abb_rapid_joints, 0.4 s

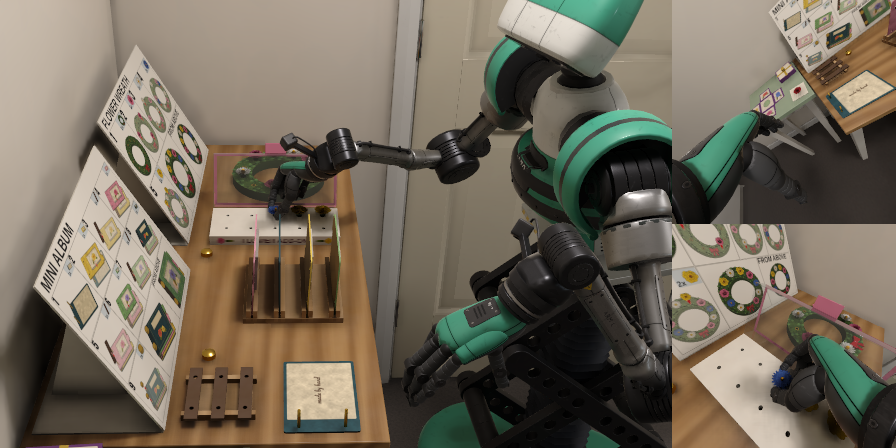R joints 26 29 -25 113 -7 -99 107, 547 -264 39, 43 12 -89, 26 -97 -1, 17, tips 15 23 124, 15 66 125, 7 44 72, -10 41 64, -21 39 58. L joints 3 43 53 126 63 -107 -4, 360 473 206, 0 0 -100, -100 0 0, 96, tips 15 12 123, 21 -106 124, 4 -106 125, -13 -107 122, -28 -104 102. Torso joints 209. Base. Camera 630 1263 924, -12 -85 -52, -99 12 3
T_ROB_R: MoveAbsJ [26.2,29.4,-24.6,113.3,-7.3,-99.0,106.6], vmax, fine, tool0;
T_ROB_R: g_MoveTo 16.6;
T_ROB_R: Set_thumb [15.2,23.5,124.3];
T_ROB_R: Set_index [15.3,66.1,125.2];
T_ROB_R: Set_middle [6.7,44.0,72.2];
T_ROB_R: Set_ring [-9.8,40.6,64.2];
T_ROB_R: Set_little [-21.1,38.8,57.9];
T_ROB_L: MoveAbsJ [2.9,43.2,52.8,125.7,62.6,-106.7,-4.3], vmax, fine, tool0;
T_ROB_L: g_MoveTo 96.0;
T_ROB_L: Set_thumb [15.0,12.0,123.1];
T_ROB_L: Set_index [21.1,-105.6,124.2];
T_ROB_L: Set_middle [4.0,-106.2,125.3];
T_ROB_L: Set_ring [-12.6,-106.9,121.5];
T_ROB_L: Set_little [-28.2,-104.4,102.2];
Set_torso [208.9];
Set_base [0.0,0.0,0.0];

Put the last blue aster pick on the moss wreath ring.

T_ROB_R: MoveAbsJ [29.4,29.6,-24.1,116.0,-5.4,-103.5,103.9], vmax, fine, tool0;
T_ROB_R: g_MoveTo 1.3;
T_ROB_R: Set_thumb [15.1,31.2,122.4];
T_ROB_R: Set_index [15.3,58.5,123.5];
T_ROB_R: Set_middle [6.8,44.1,67.6];
T_ROB_R: Set_ring [-9.8,40.5,59.7];
T_ROB_R: Set_little [-20.1,38.8,54.9];
